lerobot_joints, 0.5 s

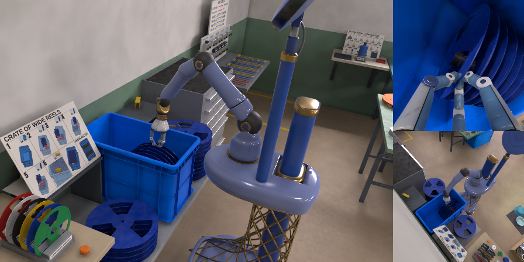R joints 5 43 -4 103 20 37 -116, 522 -29 326, 0 16 -99, -2 99 16, 0, tips 0 -7 145, 4 5 146, -5 4 146. Torso joints 592. Base. Camera -183 1425 1293, 29 -83 -47, -92 -37 10
{"j1.pos": 5.3, "j2.pos": 43.3, "j3.pos": -4.2, "j4.pos": 103.2, "j5.pos": 20.3, "j6.pos": 36.7, "j7.pos": -116.2, "grip.pos": 0, "thumb_x.pos": 0.0, "thumb_y.pos": -7.2, "thumb_z.pos": 145.2, "index_x.pos": 4.4, "index_y.pos": 4.6, "index_z.pos": 145.9, "middle_x.pos": -5.1, "middle_y.pos": 4.4, "middle_z.pos": 146.0, "t1.pos": 592.0, "forward.pos": 0.0, "left.pos": 0.0, "turn_left.pos": 0.0}

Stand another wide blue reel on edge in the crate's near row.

{"j1.pos": 5.2, "j2.pos": 42.5, "j3.pos": -4.3, "j4.pos": 103.2, "j5.pos": 20.0, "j6.pos": 37.4, "j7.pos": -115.9, "grip.pos": 3, "thumb_x.pos": 0.0, "thumb_y.pos": -10.9, "thumb_z.pos": 145.6, "index_x.pos": 7.0, "index_y.pos": 5.9, "index_z.pos": 145.9, "middle_x.pos": -7.7, "middle_y.pos": 5.8, "middle_z.pos": 146.0, "t1.pos": 591.8, "forward.pos": 0.1, "left.pos": 0.2, "turn_left.pos": 0.0}
